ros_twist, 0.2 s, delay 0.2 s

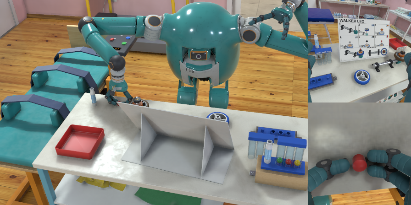R 407 -356 2, -1 -10 -99, -7 -99 10, 22, tips 0 -22 130, 12 18 131, -12 18 131. L 316 306 374, 84 -51 -19, -50 -86 11, 126, tips 0 75 145, 12 -74 147, -12 -74 147. Base. Camera 1863 209 1128, -78 -21 -59, -20 98 -8

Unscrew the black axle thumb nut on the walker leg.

right_twist: {linear: {x: 0.000, y: 0.000, z: 0.032}, angular: {x: -0.02, y: -0.02, z: -0.26}}
right_gripper: {position: 0.024}
right_thumb: {thumb_x: 0.000, thumb_y: -0.021, thumb_z: 0.000}
right_index: {index_x: 0.000, index_y: 0.020, index_z: 0.001}
right_middle: {middle_x: 0.000, middle_y: 0.020, middle_z: -0.002}
left_twist: {linear: {x: 0.000, y: 0.000, z: 0.000}, angular: {x: 0.00, y: 0.00, z: 0.00}}
left_gripper: {position: 0.126}
left_thumb: {thumb_x: 0.000, thumb_y: 0.000, thumb_z: 0.000}
left_index: {index_x: 0.000, index_y: 0.000, index_z: 0.000}
left_middle: {middle_x: 0.000, middle_y: 0.000, middle_z: 0.000}
cmd_vel: {linear: {x: 0.000, y: 0.000}, angular: {z: 0.00}}
